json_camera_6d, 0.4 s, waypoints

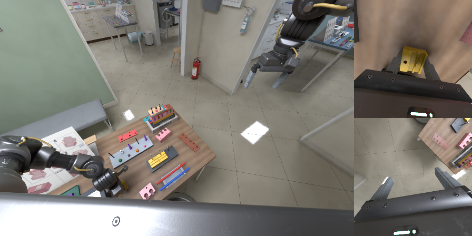R 358 -140 500, 0 62 78, -100 -3 3, 110. L -325 407 695, 0 62 78, 68 57 -46, 53. Base. Camera 1620, 0 -62 -78
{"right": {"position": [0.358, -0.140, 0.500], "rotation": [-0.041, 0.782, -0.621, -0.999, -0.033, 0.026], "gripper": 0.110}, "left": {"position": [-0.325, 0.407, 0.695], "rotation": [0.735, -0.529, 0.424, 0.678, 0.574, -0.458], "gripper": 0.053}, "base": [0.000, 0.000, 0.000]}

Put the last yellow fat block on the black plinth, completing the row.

{"right": {"position": [0.358, -0.139, 0.500], "rotation": [-0.041, 0.783, -0.621, -0.999, -0.033, 0.026], "gripper": 0.110}, "left": {"position": [-0.294, 0.359, 0.673], "rotation": [0.737, -0.536, 0.411, 0.675, 0.577, -0.459], "gripper": 0.043}, "base": [0.000, 0.000, 0.000]}
